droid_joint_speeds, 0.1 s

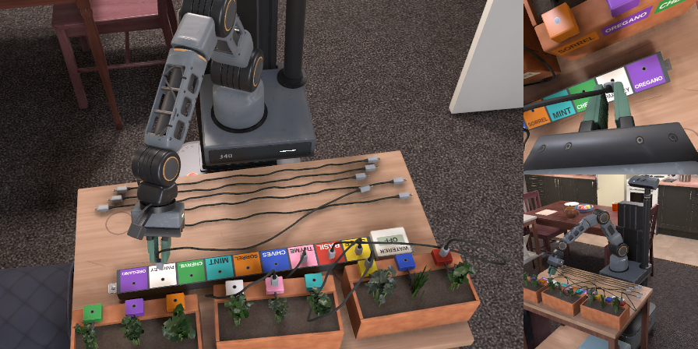R joints 24 21 98 17 29 -27, 578 -203 855, 54 -8 -84, -17 -99 -1, 12. Torso joints 307. Base. Camera 1196 -68 1886, -61 7 -79, 11 99 0

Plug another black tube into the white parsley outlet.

[0.00, 0.00, 0.00, 0.00, 0.00, 0.00, 1.00, 0.000, 0.000, 0.000, 0.00]
